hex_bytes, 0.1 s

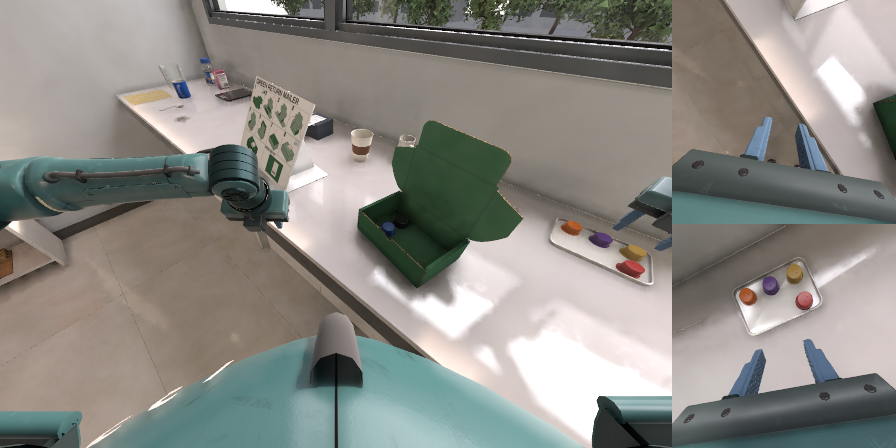R 619 338 301, 31 92 23, 58 1 -82, 54. L -151 360 354, -6 90 43, 100 5 2, 34. Base. Head 0 46. Camera 1324, 0 72 70, 100 0 0

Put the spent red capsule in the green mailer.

8978A88D9800800800826800800800800800800B0A800800800800800
